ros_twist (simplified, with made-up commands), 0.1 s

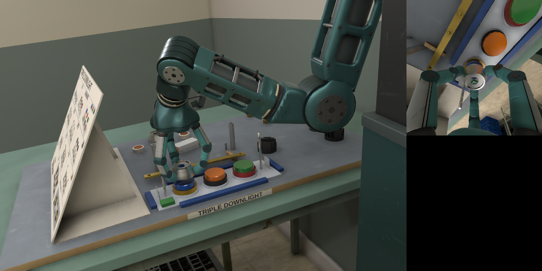R 201 344 894, 0 0 -100, -97 -25 0, 45, tips 0 -31 152, 27 15 152, -27 16 152. Base. Camera -470 389 1219, 92 -13 -36, -19 -98 -11

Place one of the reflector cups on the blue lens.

twist: {linear: {x: 0.005, y: -0.004, z: -0.036}, angular: {x: 0.00, y: 0.00, z: 0.00}}
gripper: {position: 0.031}
thumb: {thumb_x: 0.000, thumb_y: 0.000, thumb_z: 0.000}
index: {index_x: 0.000, index_y: 0.000, index_z: 0.000}
middle: {middle_x: 0.000, middle_y: 0.000, middle_z: 0.000}
cmd_vel: {linear: {x: 0.000, y: 0.000}, angular: {z: 0.00}}
